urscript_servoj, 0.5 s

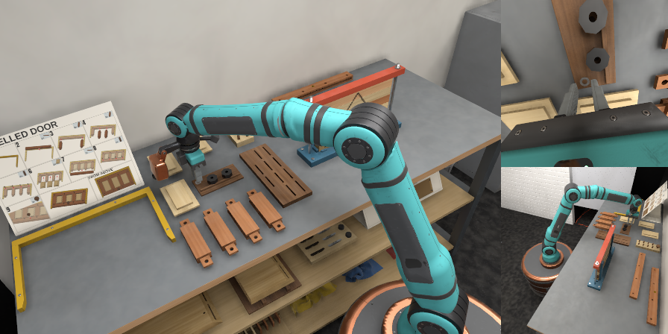R joints -39 22 84 0 74 -61, 688 508 40, 0 0 -100, -99 -17 0, 25. Base. Camera -309 616 915, 72 -22 -66, -35 -93 -8
servoj([-0.6820, 0.3824, 1.4659, -0.0049, 1.2915, -1.0590])
rq_move(198)
set_base([0.000, 0.000, 0.0000])

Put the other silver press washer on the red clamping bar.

servoj([-0.6824, 0.3895, 1.4967, -0.0050, 1.2530, -1.0584])
